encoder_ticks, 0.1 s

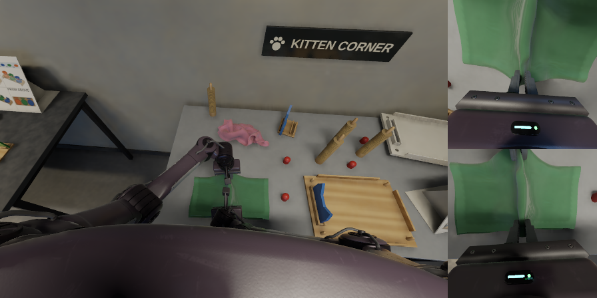R joints 17 19 -91 88 27 -72 57, 313 2 87, 42 -8 -91, 11 -98 14, 12. L joints 25 3 -36 55 -53 -60 -92, 459 14 86, -3 -13 -99, -10 99 -13, 10. Torso joints 943. Base. Camera 123 7 879, 52 5 -85, 10 -100 0
2244,2267,1010,3055,2352,1228,2698,12,2331,2082,1642,2670,1449,1366,996,10,943,0,0,2048

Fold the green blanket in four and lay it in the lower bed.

2286,2285,968,3101,2361,1183,2668,7,2293,2101,1691,2754,1402,1349,1055,6,943,0,0,2048
